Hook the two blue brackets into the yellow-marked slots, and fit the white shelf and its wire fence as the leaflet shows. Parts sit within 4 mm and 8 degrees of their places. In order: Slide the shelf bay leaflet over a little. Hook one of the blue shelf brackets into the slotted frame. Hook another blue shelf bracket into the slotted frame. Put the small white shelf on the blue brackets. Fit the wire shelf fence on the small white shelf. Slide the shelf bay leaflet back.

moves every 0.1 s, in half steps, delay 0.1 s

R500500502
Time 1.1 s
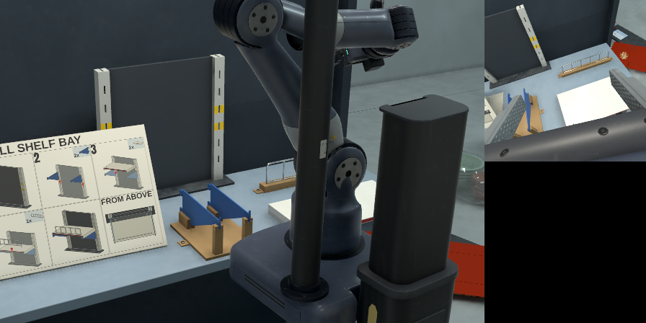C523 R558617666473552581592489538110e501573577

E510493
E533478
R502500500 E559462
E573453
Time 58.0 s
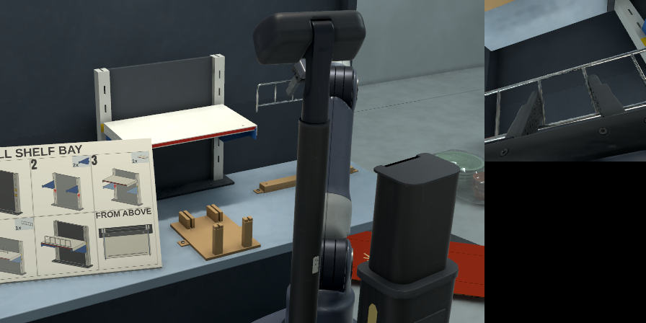C523 R536661761468576556413500450059e547625644

R423468435
R419488432
R421498432
R421502432
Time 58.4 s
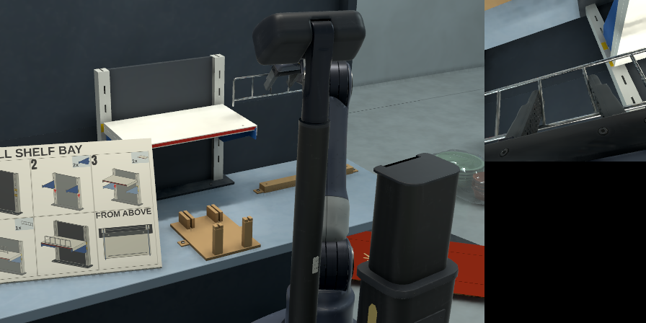C523 R521657749468576556413500450059e543620633

R419502432
R418502431
R419502432
R419502432
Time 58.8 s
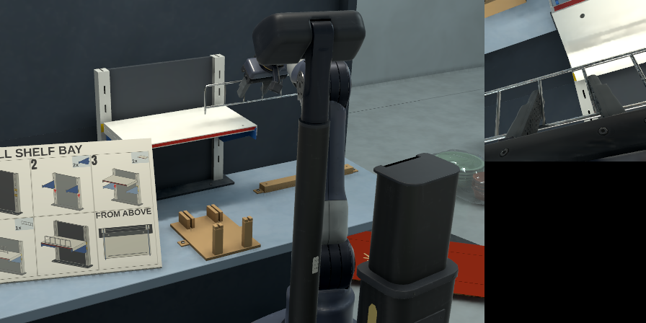C523 R503658734468576556413500450059e540616620

R418502431
R421502434
R427506442
R432512448
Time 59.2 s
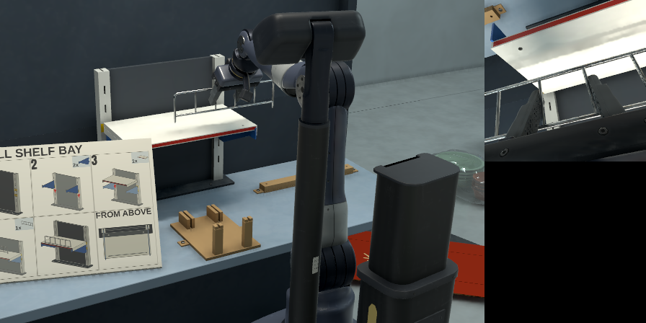C523 R484659719468576556413500451059e539615609

R436516453
R445518460502498501500
R455518467
R466514474
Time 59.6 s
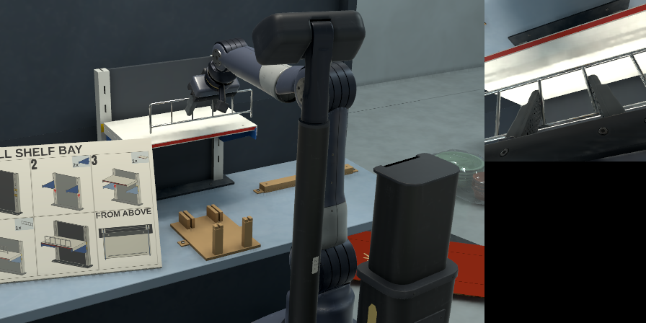C523 R471663710468576557413501450059e539614607

R479508486
hold
hold
hold
hold
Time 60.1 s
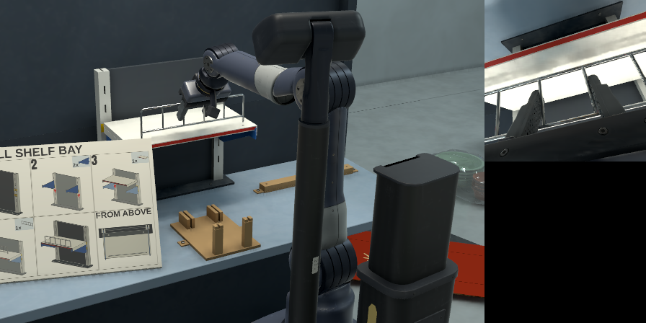C523 R468664708468576556414500450059e539614607

hold
R504500501
hold
R502498501
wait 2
